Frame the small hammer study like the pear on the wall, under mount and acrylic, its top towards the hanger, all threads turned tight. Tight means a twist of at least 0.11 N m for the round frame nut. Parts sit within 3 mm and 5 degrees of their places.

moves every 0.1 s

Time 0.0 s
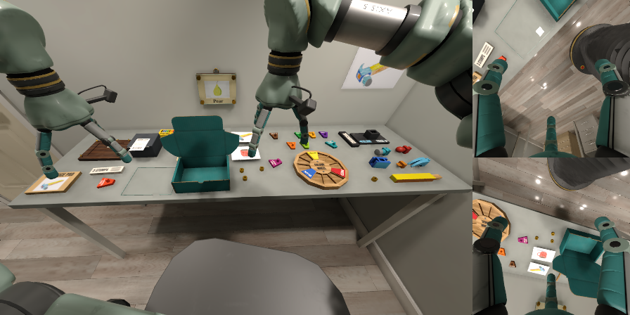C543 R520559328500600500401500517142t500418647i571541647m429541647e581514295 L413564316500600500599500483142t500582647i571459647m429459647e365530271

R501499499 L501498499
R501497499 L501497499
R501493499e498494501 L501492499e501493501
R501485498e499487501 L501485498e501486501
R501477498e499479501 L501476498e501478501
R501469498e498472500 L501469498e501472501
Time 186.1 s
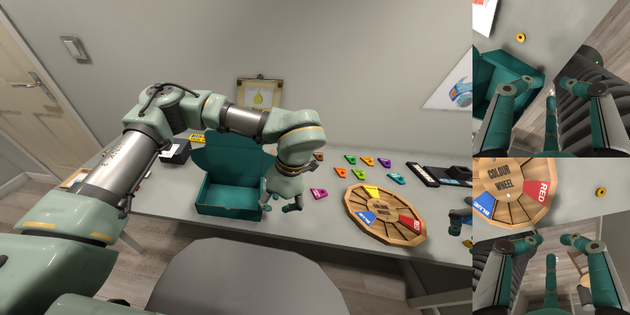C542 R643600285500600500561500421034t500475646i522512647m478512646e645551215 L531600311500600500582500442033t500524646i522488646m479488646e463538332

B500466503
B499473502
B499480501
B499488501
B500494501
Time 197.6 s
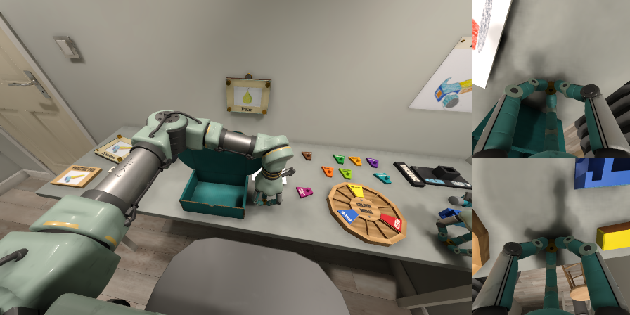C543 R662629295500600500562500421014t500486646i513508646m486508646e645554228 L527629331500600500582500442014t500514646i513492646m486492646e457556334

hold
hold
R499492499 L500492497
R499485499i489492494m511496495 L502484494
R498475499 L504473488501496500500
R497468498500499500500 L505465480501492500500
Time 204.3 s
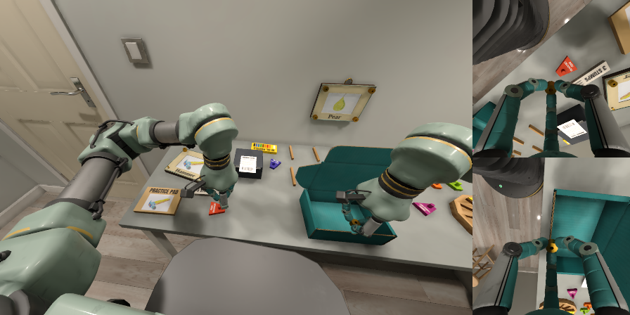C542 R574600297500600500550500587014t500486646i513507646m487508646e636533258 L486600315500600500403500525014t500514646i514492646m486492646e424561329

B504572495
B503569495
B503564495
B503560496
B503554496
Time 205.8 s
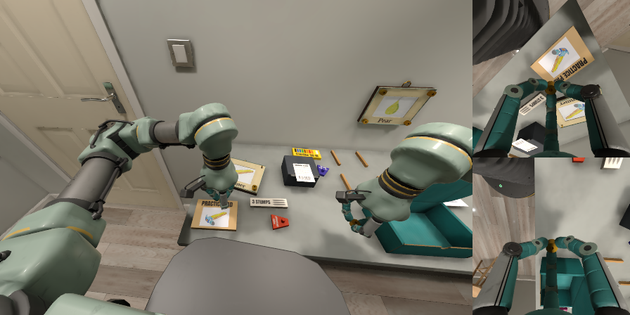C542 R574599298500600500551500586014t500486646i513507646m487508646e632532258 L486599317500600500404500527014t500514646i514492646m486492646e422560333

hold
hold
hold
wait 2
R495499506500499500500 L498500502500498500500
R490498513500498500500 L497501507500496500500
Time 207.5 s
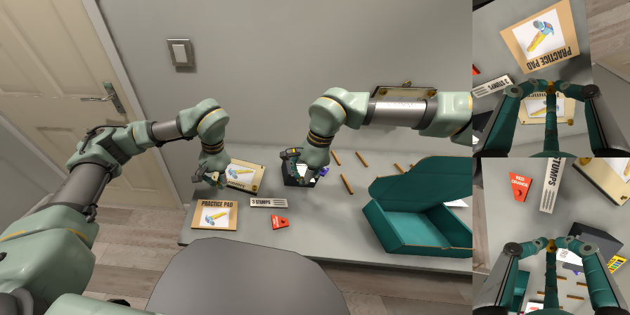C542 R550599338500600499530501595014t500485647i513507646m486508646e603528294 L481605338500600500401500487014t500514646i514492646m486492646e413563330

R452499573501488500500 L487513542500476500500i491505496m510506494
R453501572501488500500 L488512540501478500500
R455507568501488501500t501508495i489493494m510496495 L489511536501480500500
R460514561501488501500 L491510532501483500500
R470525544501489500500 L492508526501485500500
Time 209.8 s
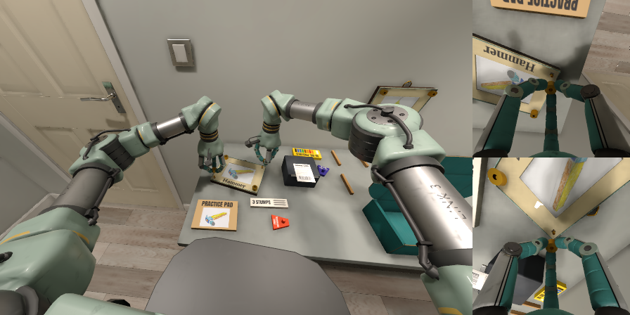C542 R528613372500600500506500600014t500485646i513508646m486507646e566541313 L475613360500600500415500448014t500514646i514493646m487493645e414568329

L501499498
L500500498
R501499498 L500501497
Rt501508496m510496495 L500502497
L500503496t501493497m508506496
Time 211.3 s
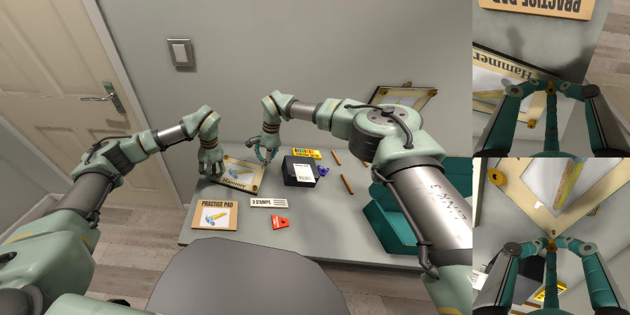C542 R529613372500600500506500600014t500486646i513507646m487508646e567542313 L475619358500600500415500448014t500514646i513493646m486493646e413572328

L501504498
L501503498
hold
hold
L501498499
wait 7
R500500498
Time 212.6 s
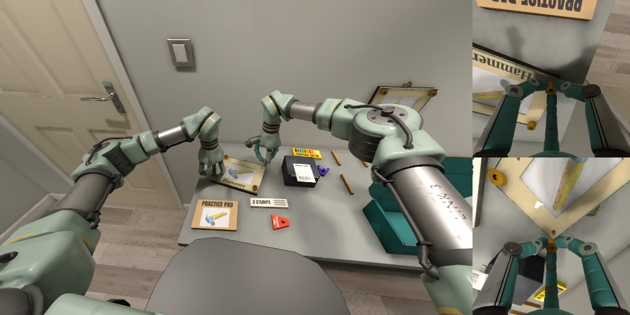C542 R529613372500600500506500600014t500485646i513507646m487508646e567542313 L475620358500600500415500448014t500515645i513493646m486493645e413572328

R499501498 L500499498
R499502498
R498503498
R498503499
R497504499t501508497i488494494
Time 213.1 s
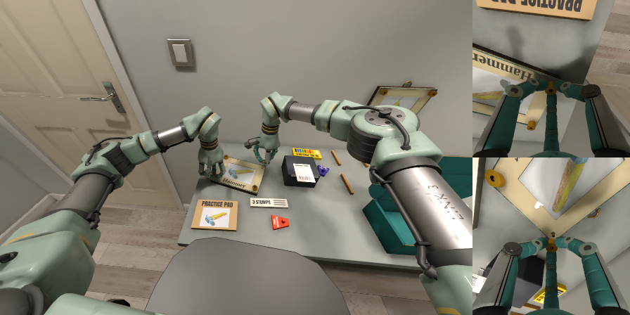C542 R528614372500600500506500600014t500485646i513507646m487508646e566542313 L475620358500600500415500448014t500514645i513493646m486493645e413572328

R497505499
R497505498
R497505498
R498505498 Lt501493497i491507495m510503496
R499506498
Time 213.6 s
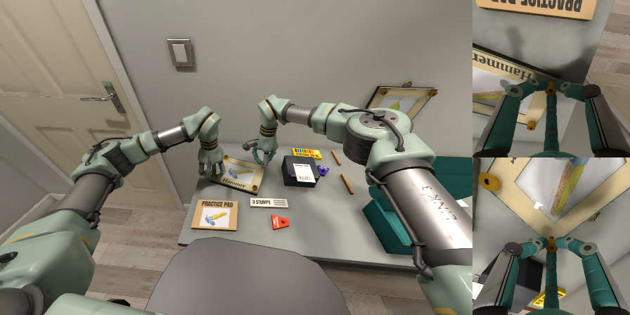C542 R526616372500600500506500600014t500486647i513508646m487508646e565544314 L475620358500600500415500448014t500514645i513493646m486493645e412572328

R500506498
R501506498
R501506498
R501505499
R501504499
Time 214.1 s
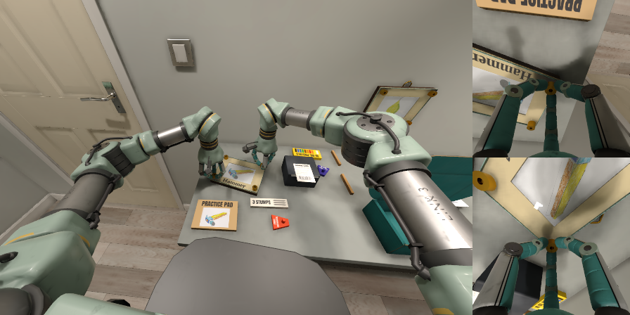C542 R526619372500600500506500600014t500486647i513508646m487508646e565546314 L475620358500600500415500448014t500514645i513493646m486492646e412572328

R501503499
Rt501508496m509495496
R501502498 L501499499
R501499498
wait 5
R501499498500523500500 L500498499500523500500
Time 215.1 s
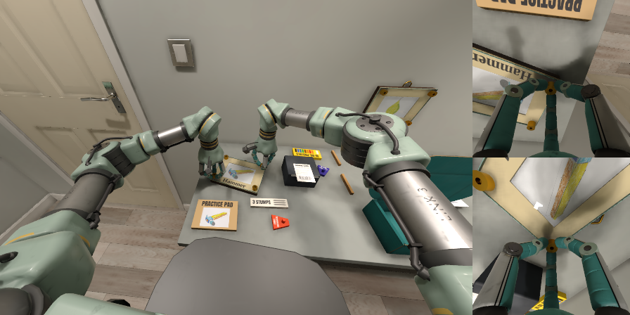C542 R526620372500600500506500600014t500486646i513508646m487508646e565546314 L475620359500600500415500448014t500514645i513493646m486492646e413572328

R501499499500546500500 L500498499500546500500
R501499499500566500500 L500498499500566500500
R501499499500575500500 L501498499500575500500
R501499499501579500500 L501499499500578500500
R502499498501580500500 L501499499501580500500
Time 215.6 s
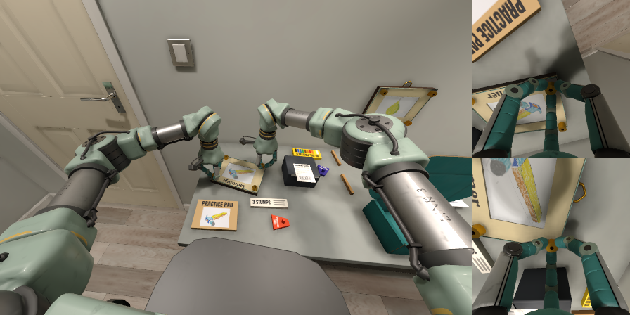C542 R526620372500600499571500571014t500485646i513507646m487508646e565547314 L475620359500600500402500517014t500514645i513493646m486492646e412567329

R502499498501581500500 L501498498501580500500t501494498i490506495m510505495
R502499498500580500500 L501498498501580500500
R502499499500581500500 L501498498500580501500
R502499499500581500500 L500499498500580501500
R502499499500581500500 L500499499500580501500
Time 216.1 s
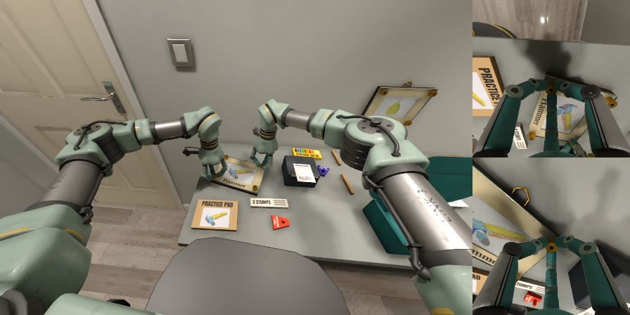C542 R526620372500600500597500476014t500485646i513507646m487508646e565548314 L475620358500600500464500593014t500515646i513493646m486493646e411559329

R502499498500580500500t501508496i487494493 L500499499500580500500
R502499498500580500500e498511502 L500498499500581500500t501493497m510503495
R502499498500580500500 L500498499500581500500
R501499498500581499500 L500498499500581501500
R501498498500581499500 L500498499500580501500
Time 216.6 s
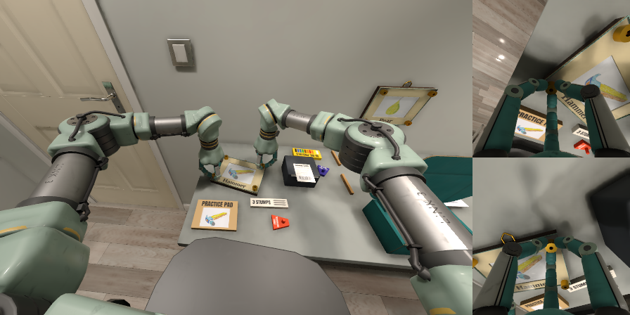C542 R527620372500600500530500404014t500485646i513507646m486507647e566551314 L475620358500600500562500579014t500515646i513493646m486493645e411552330

R501498498500581499500 L500498499501580500500
R501498498500580500500 L500499499500580500500
R501498499500580500500t501508496i489494494 L500498499500580500500
R501498499500580500500 L500498499500580500500
R501498499500581500500 L500498499500580500500
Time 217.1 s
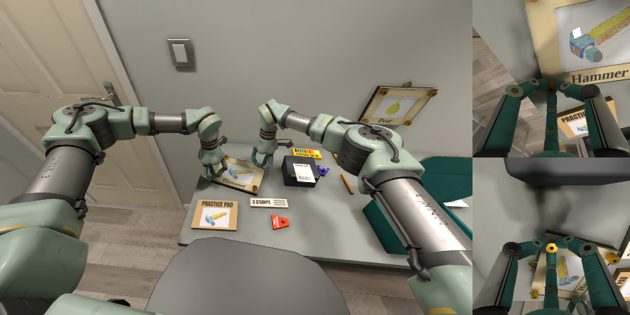C542 R527620372500600499433500425014t500486646i513507646m487508647e566553314 L475620358500600500599500488014t500515646i513493646m486493645e412547330

R501498499501581500500 L501498499500580500500
R501498499501581499500 L501498499501581500500
R501498498500580499500 L501498499501581500500
R502498498500580500500 L501498499501581500500
R501498499500580500500e497513499 L501498499500580501500
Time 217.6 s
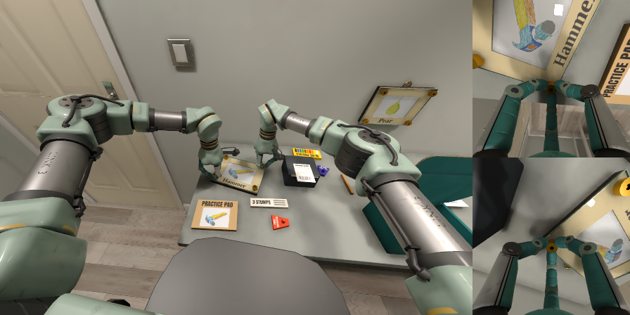C542 R527620372500600500400500509014t500486646i513507646m487509647e566555314 L475620358500600500550500414014t500515646i513493646m486493645e413542330

R502498499500581500500 L501498499500580501500
R501498499500577500500t501508497i488495494m509493495 L501498499500576501500
R501498498500558500500 L500498499500558500500
hold
L500498499500516500500
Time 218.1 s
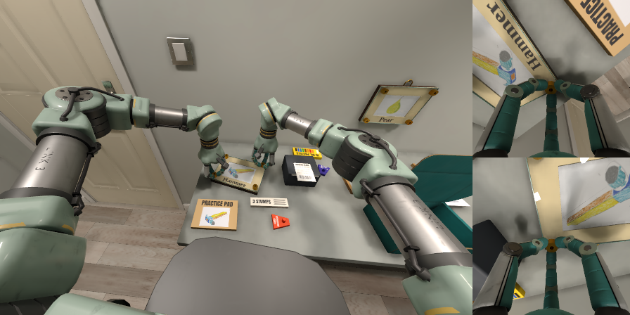C542 R527619372500600500451500587014t500486646i513507646m487508647e566558314 L475619359500600500457500410014t500514646i513492646m486493645e414538329

Lt501493496i491507495m509503496
R501498498500502500500
hold
hold
Rt501506497i491496495m507495496 Lt501495498i493505496m507503497
R501498498500499500500t500502499i497499499m502498499 L501498498501499500500t500498499i497502499m502501499
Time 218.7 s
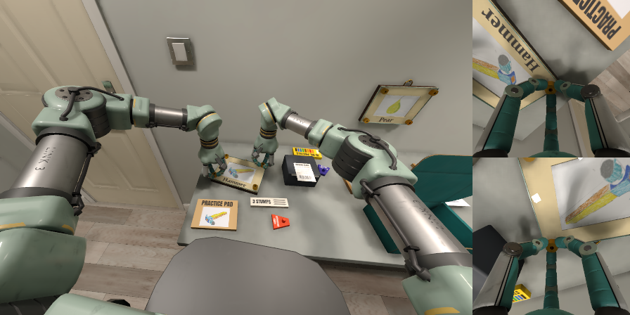C542 R527619372500600499456501590014t500486646i513508646m487508647e567558314 L475619359500600500453500412014t500514646i514493646m486492645e414538329

R501498498500498500500t500499500i501500500m499500500 L501498498500498500500t500501500i501500500m499500500
R501499498500494500500t500498500i502501500m498501500 L501498498500494500500t500502500i502499500m498499500
R501499498500475500500t500497500i502501500m497502500 L500499499500475500500t500503500i503498500m497498500
R501499499500454500500t500496500i503502500m496502500 L501499499500454500500t500503500
R501498499500435500500t500495500i503502500 L500499499500435500500i503499500
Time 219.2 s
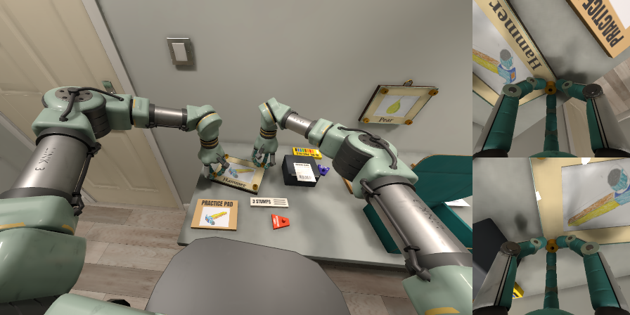C542 R527619372500600499440501580021t500482647i516509647m484510647e567557314 L475619359500600500469500405021t500518646i517491647m483491646e414539329

R500498499500426501500 L501499499500426500500t500503500i502499500
R500498499500422501500 L500498499500422500500i501499500
R500499498500421501500 L501498499500421500500t500502501m499499501
R501499498500420500500 L501498499500420500500
R501498498500420500500 L501498499500420500500
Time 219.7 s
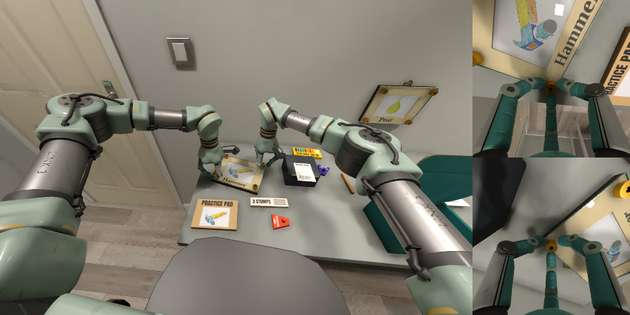C542 R527619372500600500400500496027t500479647i519511647m482511647e566554314 L475619359500600500561500421026t500521647i518490647m482489646e413542330

R501498499500420500500 L501498499500420500500
R500498499500420500500 L500499498500420500500
R500498499500420501500 L500499498500420500500
R500498498500420501500 L500499498500420500500
R501499498500420500500 L501499499500420500500
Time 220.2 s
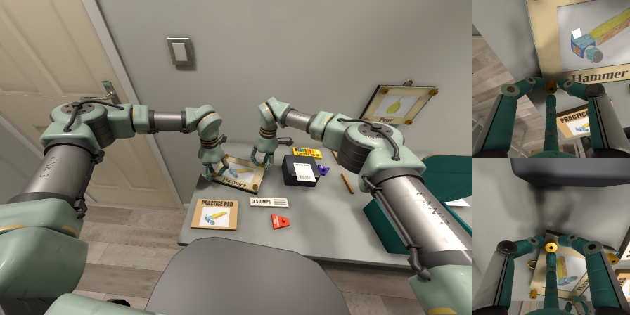C542 R527618372500600499452500412027t500479647i519511647m481511647e566551314 L475619359500600500599500511026t500521647i518490647m482489647e412546330

R501499498500420500500 L501498499500420500500
R501499498500420500500 L501498499500420500500
R501498499500420500500 L501498499500420500500
R500498499500420501500 L501498499500420500500
R500498499500420501500 L501498499500420500500
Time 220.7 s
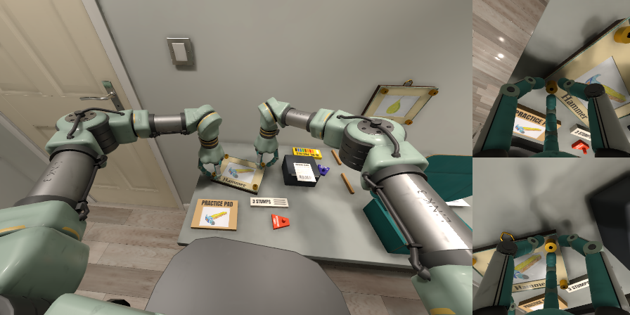C542 R527618372501600500550499413027t500479647i519511647m481511647e565548314 L475618359500600500542500591026t500521647i518490647m482489647e411552330

R501498498500420501500 L500499498500420500500
R501498498500420500500 L500499499500420500500
R501498498500420500500 L501499499500420500500
R501499498500420500500 L501498499500420500500e503521500
R501499499500420500500 L501498499500420500500
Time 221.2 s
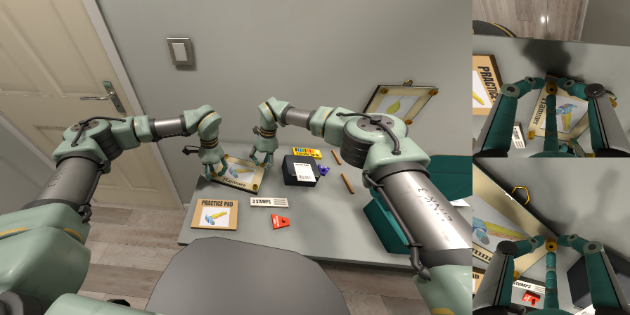C542 R527618372500600500599500487027t500479647i519511647m481511647e565546314 L475618359500600500453500588026t500521647i518490647m482489647e411558329

R501499499500420500500 L501499498500420500500
R500498499500420500500 L501499499500420500500
R501498498500420500500 L501499499500420500500
R501498498500420500500 L501498499500420500500
R501498498500423501500 L501498499500424500500
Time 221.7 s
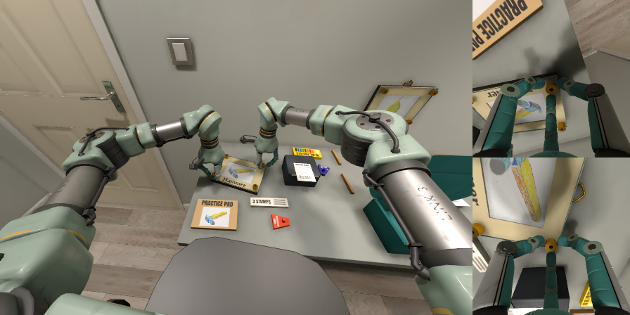C542 R527618373501600500554500584027t500479647i519511647m481511647e564545314 L475618359500600500400500496026t500521647i518490647m482489647e412565329

R501499498500442500500 L500498499500443500500
L500499499500465500500
hold
hold
hold
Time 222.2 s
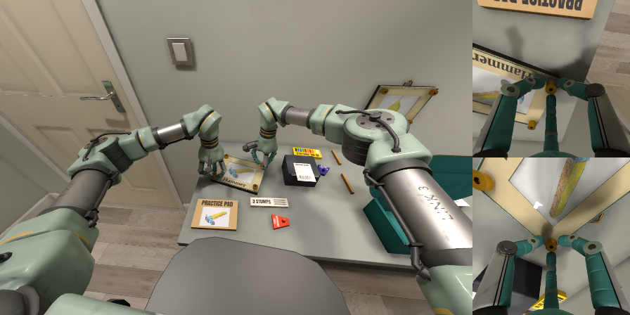C542 R527618372500600500507500600027t500479647i519511647m481511647e564544314 L475618359500600500415500448026t500521647i518490647m482489647e412569329

hold
Rt500504500i496498500m504497500 L501498498500501500500t500495500i496502500m504502500
R501498499500501500500t500505500i495497500m505497500 Lt500494500i495502500m504503500
R501498499500502500500t500505500 L501499498500502500500i495502500m504503500
R501498499500506500500t500505500i495497500m505497500 L500499499500506500500t500495500i495503500m505503500
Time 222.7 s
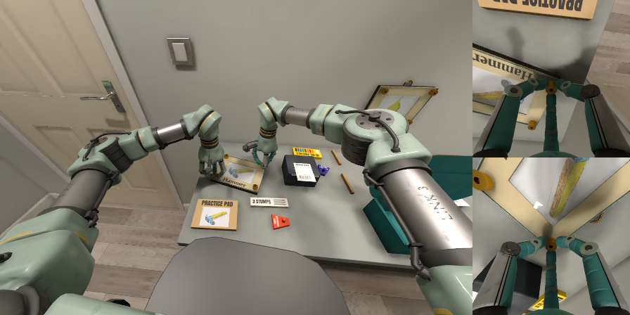C542 R527618373501600500507500600018t500483647i515508647m485508647e564544314 L475618359500600500414500448017t500516647i514491647m485491647e412569329

R500499498500525500500t500505500i495497500m504498500 L500499499500525500500t500498499i499501499m501501499
R500499498500546500500t500503499i496498498m505498498e498510501 L500499499500546500500t500495498i495503497m506503497
R500499498500565500500t500506497i492496495m508495495 L501499499500565500500t500493496i491505495m510505495
R501500498500574501500t500509495i489494493m512492492 L501499499500574500500t500491495i489506494m512506493
R501499498500578500500m511492493 L501498499501578500500i490506495
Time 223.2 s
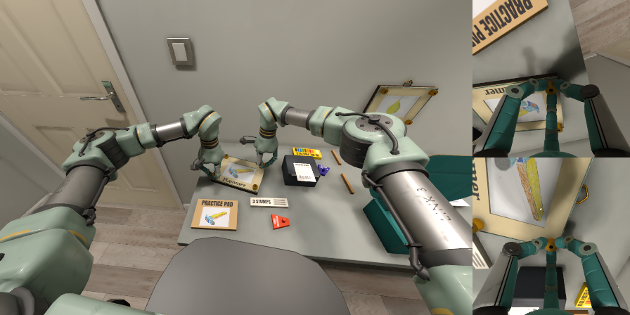C542 R527619373500600500565500576014t500485647i513507646m487508647e564546314 L475619359500600500400500510014t500515646i513492646m486493646e412565329

R501499498501579500500t500508496 L501498499501579500500m512505494
R501498498501580500500 L501498498501580500500m511504495
R500498499501580500500 L501498498500580501500
R501498499501580500500 L501497498500580501500
R500498499500580500500 L501498499500580501500
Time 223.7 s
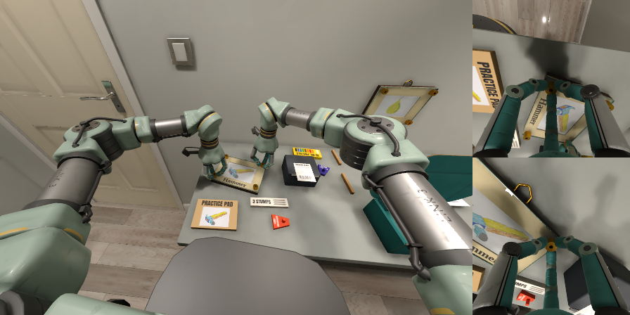C542 R527619373500600500599500484014t500485646i513507646m487508647e565548314 L475619359500600500456500590014t500515646i513492646m486493646e411557329

R501498498500580500500 L501498499500580500500
R501498498500580500500 L501498499500580500500
R501499498501580500500 L501498499500580500500
R501499498501580500500 L500497499500580500500
R501499498500581500500 L500497499500580500500
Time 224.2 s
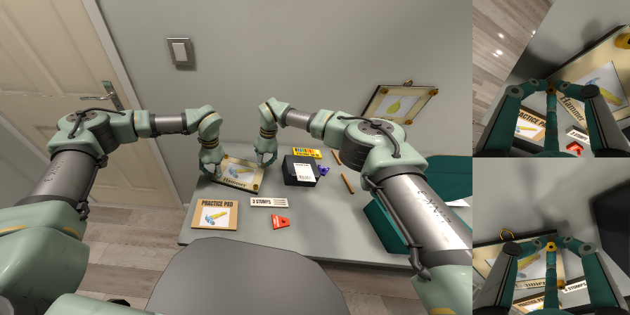C542 R527619372500600500547500412014t500484647i513507646m487507647e566549314 L475619359500600500545500589014t500515646i512492646m486492646e412551330

R501499498500581500500 L500498498500580500500
R501498498500581500500 L500498499501580500500
R501498498500580499500 L500498498501580500500i491506495m512504494
R501498498500580500500 L500497498500580500500
R501499498500580500500 L500497498500580501500
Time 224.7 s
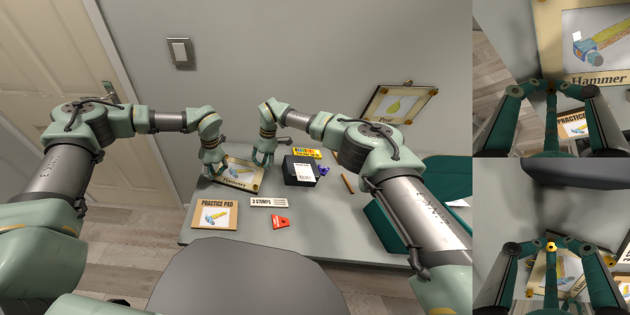C542 R526619372500600500441500420014t500485646i513507646m487507647e566551314 L476619359500600500600500497014t500515646i513493646m486493646e412546330

R501499499500580500500 L500497499500580501500
R502499498500580500500 L500497499500580500500
R502498498500580500500 L500498499500580500500
R502498498500580500500 L500498499500580500500
R501499498500580500500e497514500 L500498499500580500500
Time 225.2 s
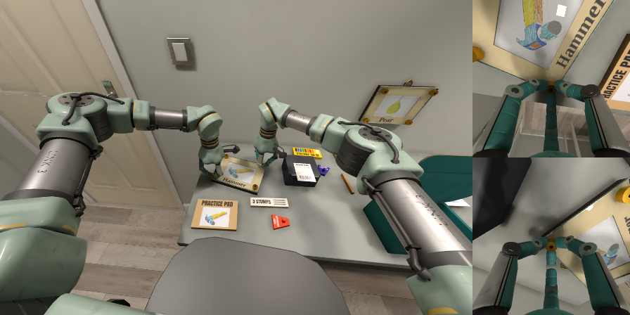C543 R527619372500600500400500509014t500485646i513507646m487508647e566553314 L475619359500600500550500413014t500515646i513493646m486492646e414541330

R501499498500580500500 L500497498500580500500e503494500
R501499498500580500500 L500497498500580500500
R501499498500577500500 L500498498500576500500
R501498498500558499500i489495494m509492494 L500497499501557500500
L501497499501535501500
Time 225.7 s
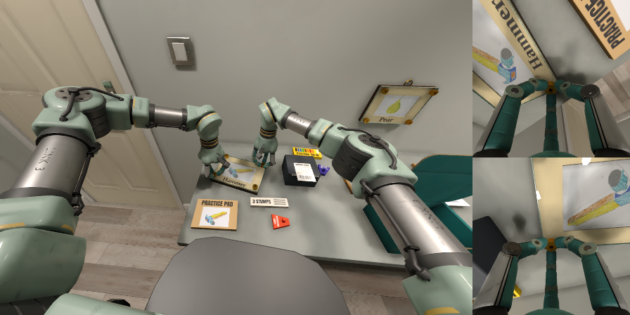C542 R527619372500600500448500586014t500485646i513507646m487507646e566558314 L475618359500600500460500408014t500515646i513493646m486492646e414538329

hold
Lt500492497i489505495
L501498499500502500500
hold
hold
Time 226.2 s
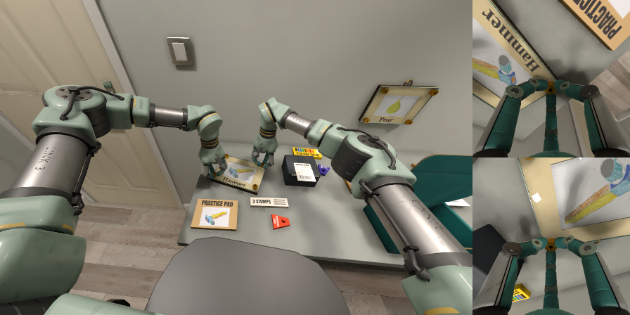C542 R527619372501600500455501589014t500485646i513508646m487507646e566558314 L475619359500600500452500412014t500514646i513492646m486492646e415538329

hold
hold
Rt500507496i492496496m508494495
Rt500505497i494497497m507495496 L500497498
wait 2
Rm507495497
L501497499
hold
L501497499
hold
Rt500503499i497498499m503498498 Lt500496498i494503497m506503497
Rt500501500i499500500m501500500 L501497498500499500500t500500499i499500500m501500500
R501498498500499501500t500498500i501501500m499501500 L501497498500498500500t500502500i501499500m499499500
R501499498500498501500t500497500i502502500m498501500 Lt500503500i503499500m498499500
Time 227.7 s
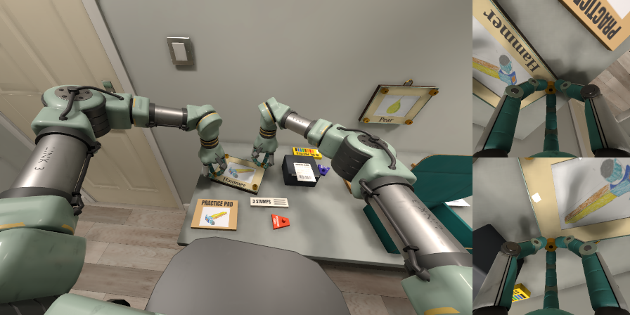C542 R527619372501600500455501589017t500483647i514508647m486508647e566558314 L475618359500600500453500412017t500516646i514492647m485491647e415538329

R501499498500486501500t500496500i503502500m496502500 L500498499500486500500t500504500i504498499m497498499
R501499498500465500500t500497500 L500499499500465500500t500505500i504498500m496498500
R501499499500444500500t500499500i503501500m496502500 L500499499500443500500
R501498499501429500500i502501500m498501500 L500499499500429500500m499500500
R500498499500423500500t500499500 L500499499500423500500
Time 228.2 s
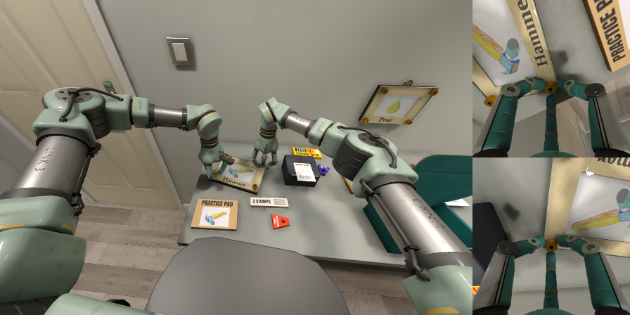C542 R527619372500600499427500569024t500479646i517510647m482510647e566557314 L475618359500600500486500401026t500521646i518490647m481489647e414539329

R500498498500421500500t500499500 L501499499500421500500
R500499498500420500500 L501499499500421500500
R501499498500420500500 L501499498500420500500
R501499499500420500500 L500499498500420500500
R501499499500420500500 L500498498500420500500
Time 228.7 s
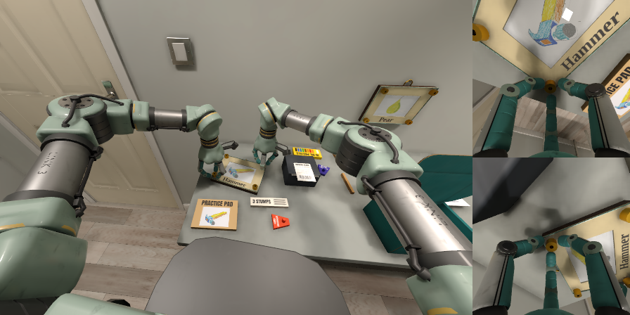C542 R527619372500600500403500475026t500479646i518510647m481510647e566553314 L475618359500600500576500435026t500521646i518489647m481489646e413543330

R500498498500420500500 L500499498500420500500
R500498498500420501500 L501498499500420500500
R500498498500420501500 L501499499500420500500
R501499498500420500500 L501498499500420500500
R501499499500420500500 L501498499500420500500
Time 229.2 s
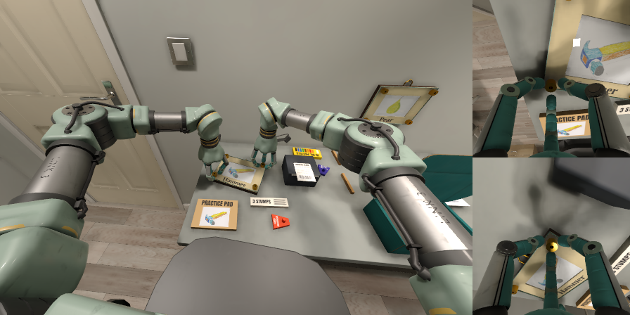C542 R527619373500600500481500402026t500479646i518511647m481510647e566550314 L475618359500600500591500541026t500521646i518489647m481489646e412547330

R501498498500420500500 L500498499500420500500
R501498498500420500500 L500499499501420500500
R501498498500420500500 L500499499500420500500
R501499498500420500500 L501499499500420500500
R501499499500420500500 L501499499500420500500
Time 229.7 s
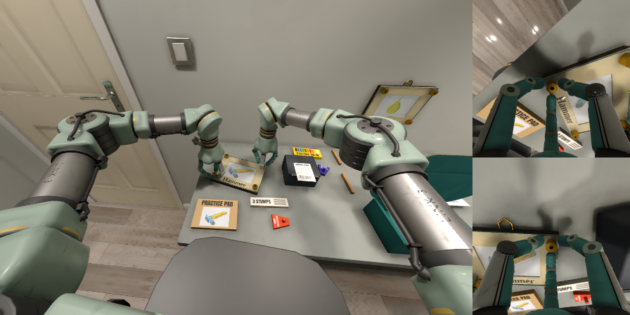C542 R527619372500600500574500433026t500479646i518511647m481510647e565548314 L475618359500600500513500599026t500521646i518489647m481489646e411553330

R501499499500420500500 L501499499500420500500
R501498499500420500500 L501499498500420500500
R501498498500420501500 L501498498500420500500
R501498498500420500500 L501498498500420500500
R501499498499420500500 L500498499500420500500
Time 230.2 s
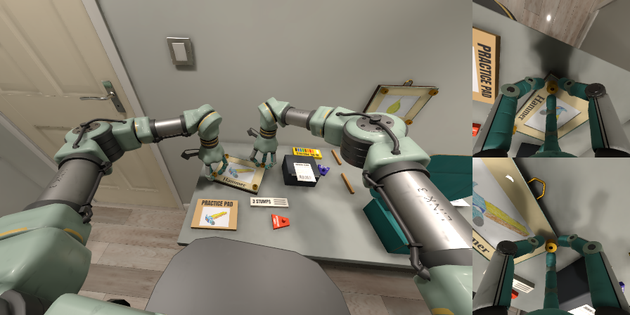C542 R527619373500600500596500528026t500479646i518511647m481510647e565546314 L475618359500600500422500562026t500521646i518489647m481489646e411559329

R501499498500420500500 L501499499500420500500
R501499498500420500500 L500499499500420500500
R501498498500420500500 L501499499500420500500
R501498498500432500500 L501498499500432500500
R501498498500454500500 L501498499500454500500
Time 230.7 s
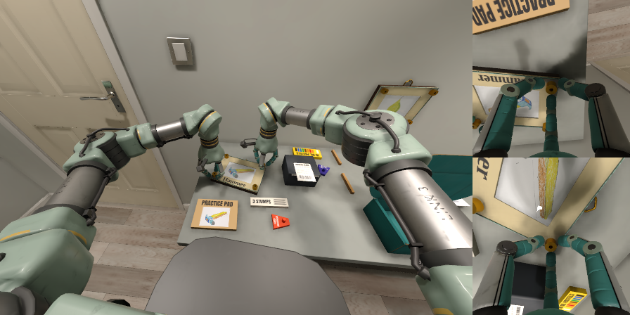C542 R527618373500600500527500596026t500479646i518511647m481510647e564545314 L475618359500600500406500467026t500521646i518489647m481489646e412566329

R500499498
hold
hold
hold
hold
Rt500505500i496497500m505497500 L500500498t500495500i496503500m507504500
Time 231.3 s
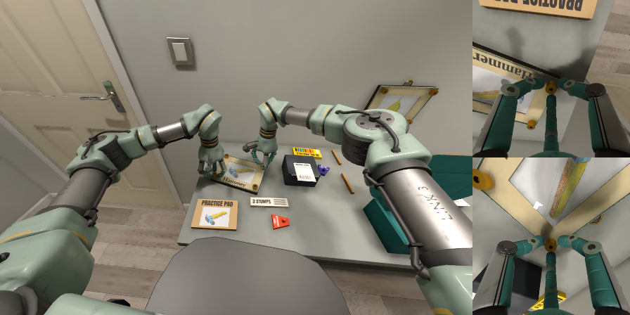C542 R527619373500600500506500600026t500479646i518511647m481510647e564544314 L475618359500600500415500448026t500521646i518489647m481489646e412567329

R501499499500501500500 L500501498500501500500m508505500
R501499499500502500500i495497500m506497500 L500501499500502500500i495503500m504502500
R501499498500506500500t500505500i495497500m506497499 L501501499500506500500t500495500i495503500m500499500
R501499498500525500500t500501500i498499499m503499499 L501500498500525500500t500496500i499500500m499499499
R501499498500546500500t500505497i494497496m506497496 L501499498500546500500t500498499i496502498m506503498e500493501
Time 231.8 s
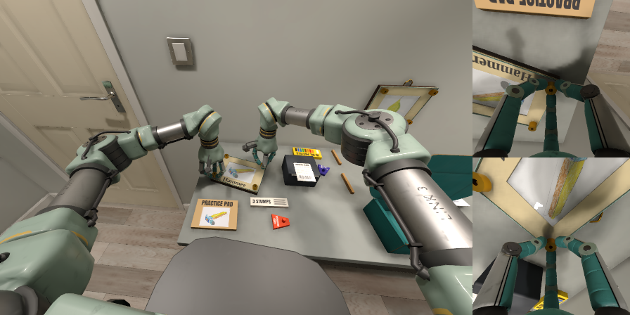C542 R527619373500600500512500599016t500483647i514508647m487508647e564545314 L475619359500600500412500453017t500515647i514492647m484491647e412567329

R501499498500565500500t500507496i490495494m510494494 L501498499501565500500t500496497i492504495m511507495
R500499498500574500500t500509496i489494494m510492494e498509501 L501498500501574500500
R500498498500578500500i490495495 L501498499500578500500m510505495
R500498498501579500500i491495495 L501498499500579501500t500494497m511505495
R500498498501580500500m509492494 L501498499500580501500t500493497i492503496m512505495
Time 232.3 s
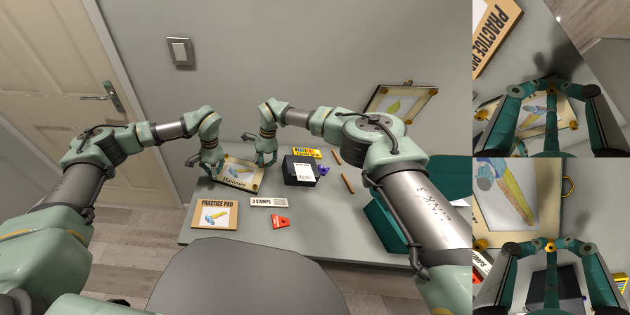C542 R527619372500600499585500553014t500484646i512508646m488508646e564546314 L475619359500600500408500539014t500516646i513494646m486493647e411562329

R500498498501580500500t500507496m509491494 L501497499500580500500t500492496i491503495m513506494
R500498498500580500500 L501497498500580500500
R500498498500580500500 L501497498500580500500m512506494
R500498498500580500500 L501497498500580500500
R500498498501580500500 L501497499500580500500
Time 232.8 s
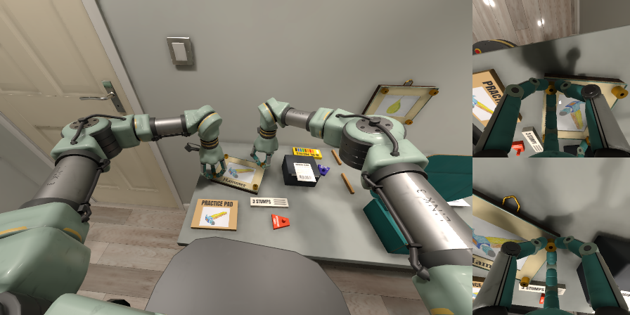C543 R527619372500600499589499455014t500484646i513508646m488508646e565548314 L475619358500600500485500599014t500515646i513494646m487492647e411555329

R501498498501580500500 L501497499500580500500
R501498498501580500500 L501497499501580500500
R501498498500580500500 L501497499501580500500
R501498499500580500500 L501498498500580500500
R501498499500581500500e497512501 L500497499500580500500i490503496m511508494
